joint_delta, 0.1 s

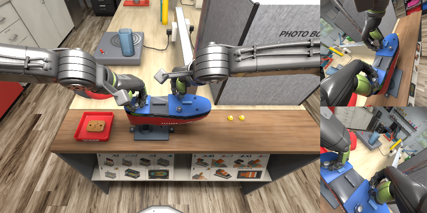R joints 107 35 -107 119 60 -65 79, 475 -61 1005, 4 2 -100, 97 25 4, 11, tips 15 33 124, 24 59 126, 6 59 125, -10 41 57, -22 41 52. L joints 118 43 -119 126 70 -43 54, 423 76 1005, 1 -3 -100, -77 64 -2, 11, tips 16 -35 124, 24 -61 125, 6 -59 125, -10 -41 57, -21 -40 52. Torso joints 423. Base. Head 0 50. Camera 101 0 1387, 64 0 -77, 0 -100 0

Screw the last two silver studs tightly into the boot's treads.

R504442501491499384662489t502515495i498490497m500492497r500500500l500500499 L494517492452676574193489t498485495i498509497m500507497r499500500l500499499 B500500500
